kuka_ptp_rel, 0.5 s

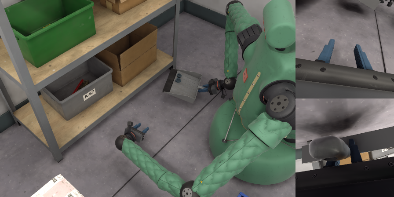R joints -35 78 -50 140 -54 -83 121, 255 -422 79, 81 -30 -51, 35 94 0, 22. L joints 45 21 -70 77 121 -72 87, 655 -128 73, -56 -76 -34, -81 59 0, 48. Torso joints 50. Camera 663 1032 1548, -2 -69 -73, -100 5 -2

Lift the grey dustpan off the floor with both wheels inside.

R: PTP_REL {A1 0.25, A2 0.38, A3 -0.57, A4 0.36, A5 -0.55, A6 -0.63, A7 0.34}
R: GRIP(0.3)
L: PTP_REL {A1 0.13, A2 0.17, A3 0.03, A4 0.51, A5 0.03, A6 0.09, A7 0.42}
SET_torso({t1 45.6})
